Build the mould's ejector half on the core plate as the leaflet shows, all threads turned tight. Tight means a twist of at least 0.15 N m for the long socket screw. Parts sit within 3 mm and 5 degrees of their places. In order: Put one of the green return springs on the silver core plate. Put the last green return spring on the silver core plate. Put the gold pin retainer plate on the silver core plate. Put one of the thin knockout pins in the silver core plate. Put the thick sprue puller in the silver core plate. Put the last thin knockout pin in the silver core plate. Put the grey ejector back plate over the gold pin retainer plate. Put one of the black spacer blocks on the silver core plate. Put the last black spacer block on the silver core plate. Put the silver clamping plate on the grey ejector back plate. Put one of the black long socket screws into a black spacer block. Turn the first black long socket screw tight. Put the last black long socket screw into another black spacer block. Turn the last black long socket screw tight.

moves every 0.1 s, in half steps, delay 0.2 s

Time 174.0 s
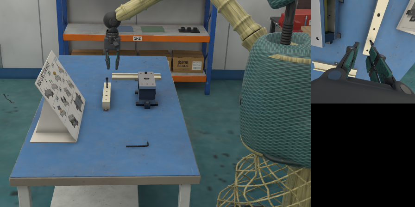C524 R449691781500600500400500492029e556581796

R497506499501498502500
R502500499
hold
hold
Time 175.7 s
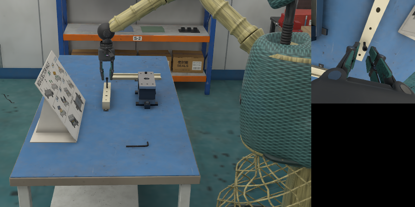C524 R444705780500600500401500484029e548589797

hold
hold
R500498500
hold
hold
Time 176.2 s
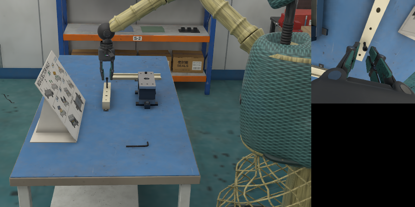C524 R444705780500600499401500484029e548589797

hold
hold
R499474498
R499448498501498502500
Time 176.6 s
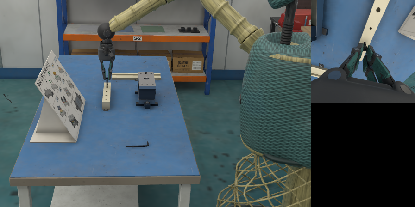C524 R444704780500600499401500484012e548589797

R505430497500492500500
R510430494500480500500e529478512
R520444490500452500500e531486527
R529464486500426500500e532496539
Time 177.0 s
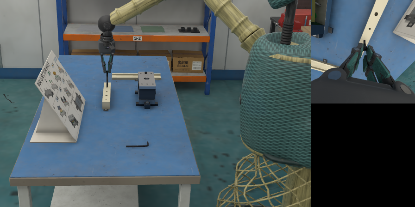C524 R444693780500600500402500479012e551585796

R533474484499416498500e529504543
R534484483501416497500e525508543
R534488483500416500500e525510543
R534486483500414500500e524512542
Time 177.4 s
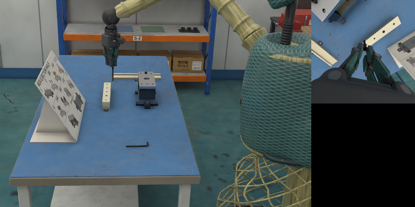C524 R450685777500600500423500437012e559584804

R534486483499414498500e523516540
R534486483499414498500e522516538
R534488483502414499500e522516538
R533486481500416500500e518516536
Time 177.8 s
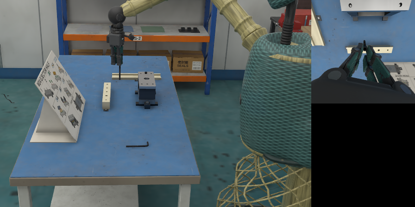C524 R457682774499600500478500403012e564586813

R533486481499414498500e517518534
R534488483500414500500e519520533
R534488483500414500500e518520532
R534486483502414499500e515520528
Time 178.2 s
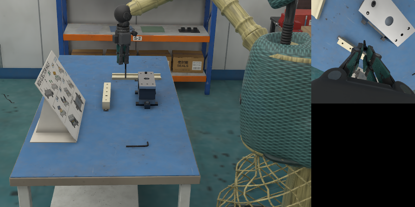C524 R466679770499600500550500413012e569589821

R534486483501414497500e513520528
R533488481499414498500e513520528
R534488483500414500500e513520525
R534488483500416500500e512520523
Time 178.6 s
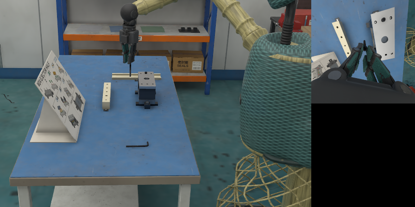C524 R473677767499600500589501455012e573594828

R534486483499416498500e511520521
R533486481499414498500e510518520
R534486483500414500500e510520520
R534486483500414500500e509520518
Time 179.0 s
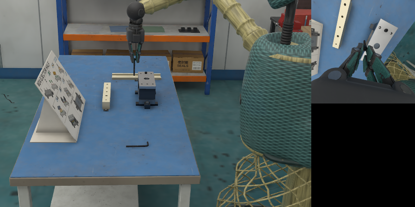C524 R481673763499600500596501528012e576598834

R534488483502414499500e508518516
R532488482502414499500e508518516
R533486481500414500500e507518515
R534486483499414498500e508516516
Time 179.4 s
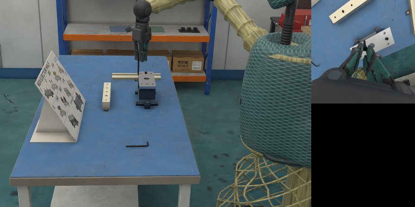C524 R489671759499600500559500581012e578602838

R534488483501414497500e507516515
R533490481500416500500e505516511
R533498481500416500500e504520514
R531508485500422500500e501522513
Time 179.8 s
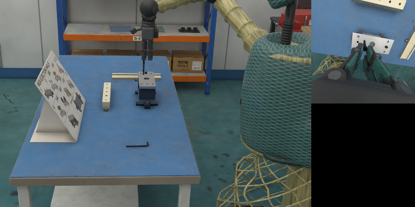C524 R496668756499600500496500600012e580606841

R520528490499448498500e496524509
R510536494499472498500e494520506
R503526498e496512505
R502508499500498500500
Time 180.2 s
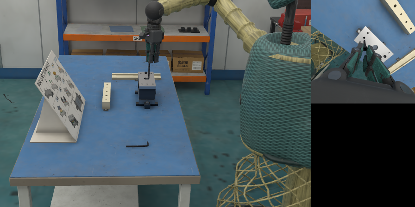C524 R502671753499600500450500587012e580610844

hold
hold
hold
hold
hold
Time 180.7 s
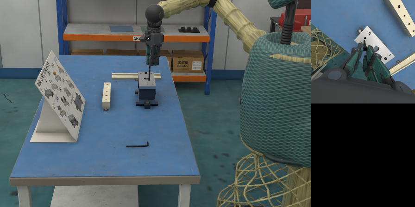C524 R502674753499600499448500585012e580612845

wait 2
R493506497
R486512492
R489514493499500498500
R495512496
R500510500
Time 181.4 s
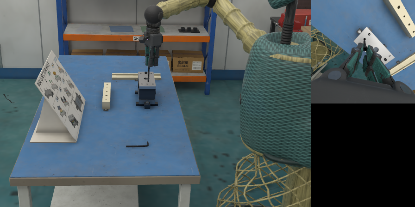C524 R501675752499600499448500585012e578612844

R499508498
R499508498
R499508498
hold
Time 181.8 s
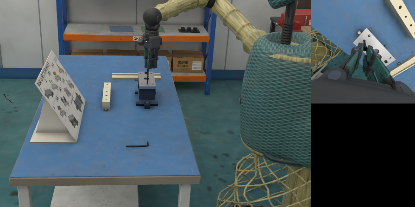C524 R500678752500600499448501585012e577613844

hold
R502500499
hold
hold
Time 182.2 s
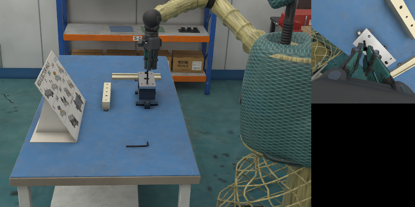C524 R500679752500600499448501585012e577613844

hold
R499516498
R499536498
R500548500e492522505
R502550499e492524505
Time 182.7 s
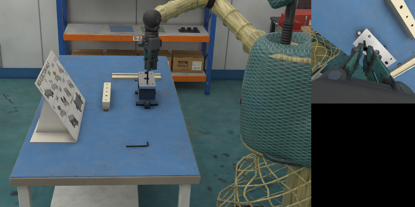C524 R500680752500600499448501585012e577613844

R502550499e494520506
R499544498e492518503
R499532498
R500520500
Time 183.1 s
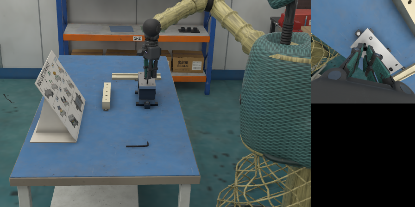C524 R500691752500600499448501585012e575618845

R502510499
hold
hold
R503500493500542500500
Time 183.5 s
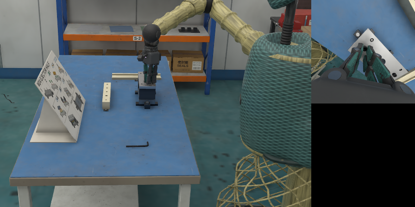C524 R500696752500600499448501585012e574620845

R504500488500586500500e500480493
R503500486500598500500e494482487
R500500486500598500500e494480487
R497500488500598500500e495474484
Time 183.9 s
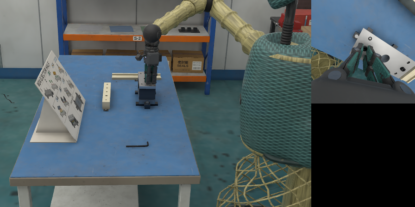C524 R500697751499600499478501598012e574617844

R494500487500600500500e494472483
R493500488500600500500e493472481
R492500491498602501500e496468479
R490500492500604500500e496468479
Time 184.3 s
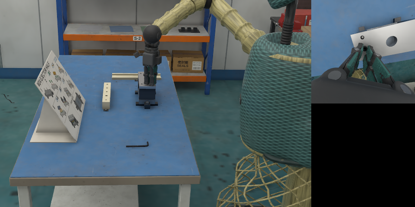C524 R500697748499600500551501586012e572612840

R488500496500604500500e493472478
R487500499501604502500e495470477
R488500500501604502500e497468476
R488500503500604500500e499466477
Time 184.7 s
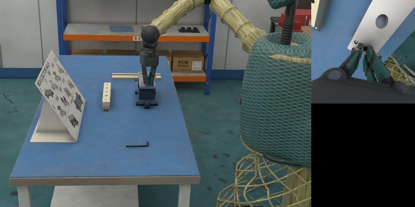C524 R497697746499600500597501524012e571605835

R490500506500604500500e501464476
R489500509501608502500e503464475
R493500511503610501500e503464475
R494500513502608499500e505462473
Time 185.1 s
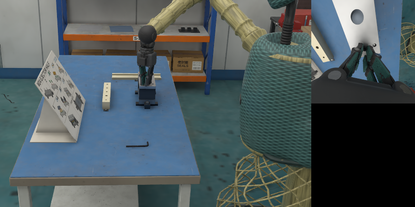C524 R495697746499600500590501456012e571598830

R497500514502608499500e508458471
R500500514503610501500e510456468
R503500512503610501500e512454466
R506500513502610499500e512452462
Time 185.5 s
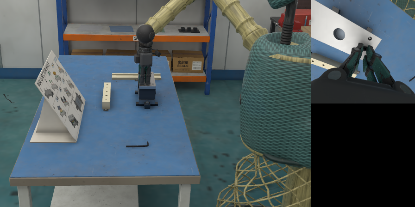C524 R493697749500600500517500401012e572590825

R507500512502612499500e513448456
R511500510502614499500e514444451
R513500509502614499500e514442444
R515500505502614499500e514442437
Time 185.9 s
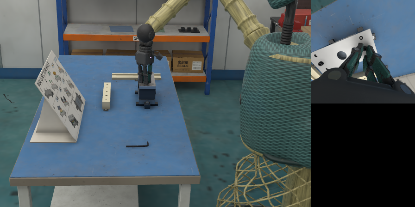C524 R493697752500600500445500416012e575580817

R515500502502614499500e513442428
R516500499502614499500e510442418
R512500497502600499510e508450422
R508500497502556499508e502472451
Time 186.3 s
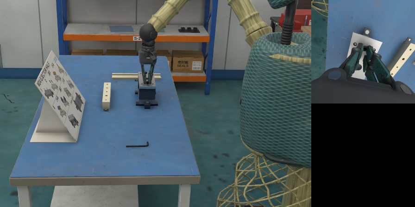C524 R497697753500600499400500500012e578567804

R503500501e499490484
Re499498498
hold
hold
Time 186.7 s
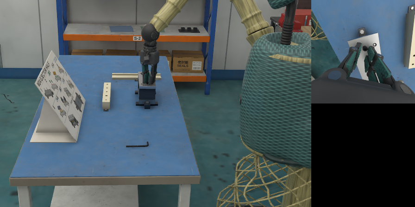C524 R499697753500600499411501546020e580560793

hold
R499500498
hold
hold
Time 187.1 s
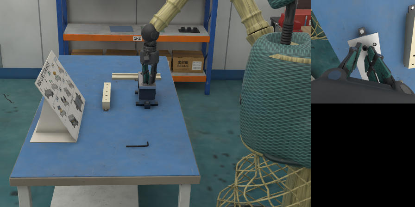C524 R499697753500600499411501546020e580561793

R496496500500452500500
R489492502501406502500e498542572
R485496502501392502500e496554583
R486500500500390500500e489558576
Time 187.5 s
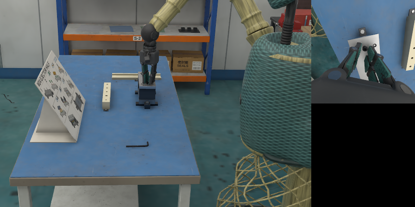C524 R498697753501600500405501532020e579562796

R486500492500390500500e487558565
R489500490500390500500e487556558
R491500489500390500500e484556550
R494500490500390500500e486552545
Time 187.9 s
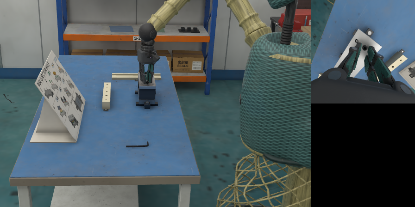C524 R495696753499600500413500450020e577574812

R496502486500390500500e486550537
R498500485500390500500e485548533
R499500484500390500500e485544528
R502500485500390500500e485542526
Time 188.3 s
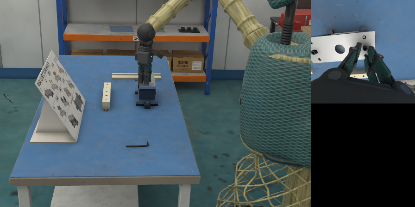C524 R493696751499600500480500402020e574586822

R508502486499390498500e490540525
R510502489500390500500e493538523
R511500491500392500500e496536524
R512500493500394500500e497534521
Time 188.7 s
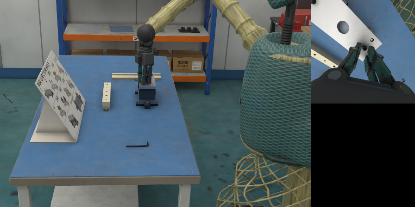C524 R493696748500600500551500414020e571595828

R513500494500394500500e499532522
R513500499500394500500e502532522
R514500500500396500500e502532522
R514500503500396500500e504532521
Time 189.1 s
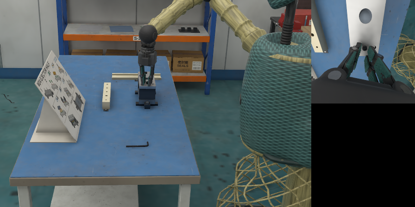C524 R496696746500600500600500490020e571603833

R510500505502396499500e504530521
R510500508502398499500e506528520
R508500509500400500500e507528519
R506500510500400500500e507528519
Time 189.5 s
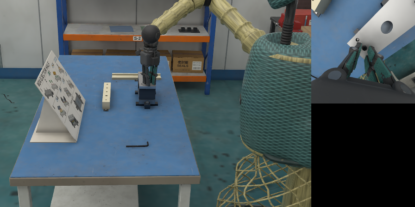C524 R499696747499600500576500565020e571610838

R503500512500400500500e506526517
R500502512501400497500e501526513
R499502510500410500480e503524512
R499502506500448500500e503514508
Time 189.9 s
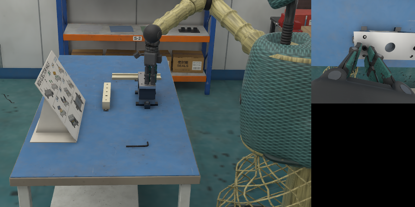C524 R500696750499600500509500600020e573616842

hold
R500498500500498500500
hold
hold
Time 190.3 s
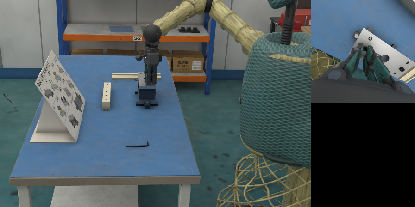C524 R500697751499600500467500594012e573619844

R500498493500544500500
R503498489500586500500e497478488
R499498487500600500500e497476488
R497498488500600500500e495476484
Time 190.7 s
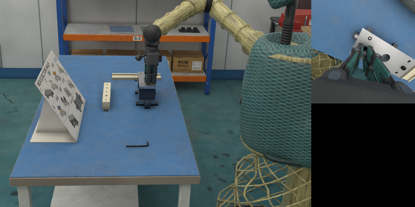C524 R500697751499600500471500596012e573618843

R494498487500600500500e493472481
R494498490500600500500e494472483
R490498492501602502500e495472482
R490498495501602502500e497470481
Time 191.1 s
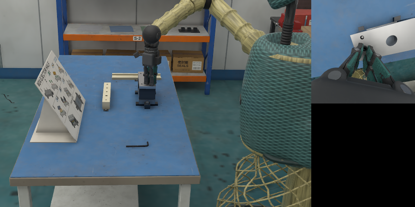C524 R500697748500600500553500585012e572613840

R488498496500604500500e496470479
R487498499500606500500e496468479
R487498501501606502500e499468479
R489498505503604501500e501466478
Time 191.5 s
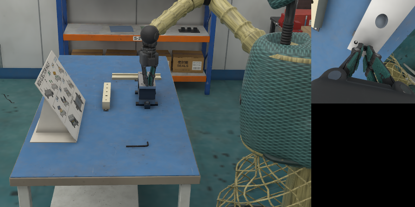C524 R497697746500600499598500522012e571606836

R490498506502604499500e502464477
R491498508502606499500e504462476
R492498510503610501500e506462475
R496498512503610501500e509460473
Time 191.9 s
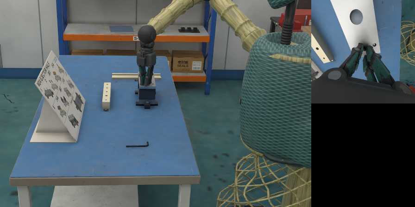C524 R494697747500600499583499445012e571600831

R497498514500610500500e511456472
R501498513502608499500e512454471
R504498514502610499500e512454466
R506498513502610499500e515450464
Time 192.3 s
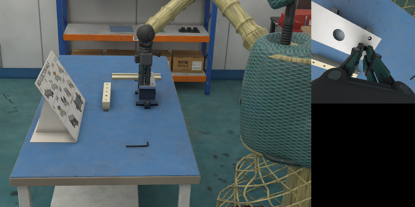C524 R493697749499600499514499401012e573591826

R509498511502610499500e514448458
R511498510502610499500e513446454
R513498506502610499500e514444447
R515498505502610499500e513442438
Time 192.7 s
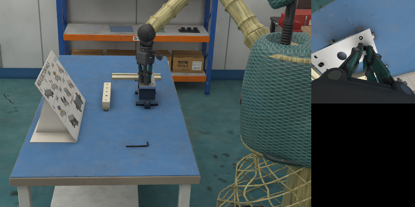C524 R494697752499600499435499424012e576581819

R515498502500608500500e513442430
R515498498500608500500e509442421
R512498497501598497510e506448423
R508498497501558497508e503470453
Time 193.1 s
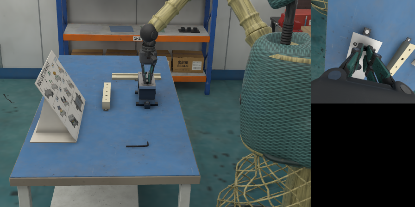C524 R497697753499600499400499498012e579568806

hold
R500498500500502500500
hold
hold
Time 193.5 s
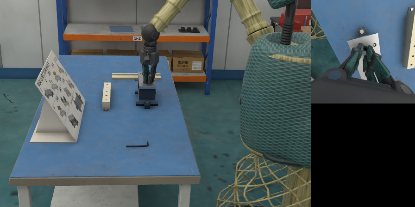C524 R498697753500600500410500544014e580561795

hold
hold
hold
R500498500500492500500
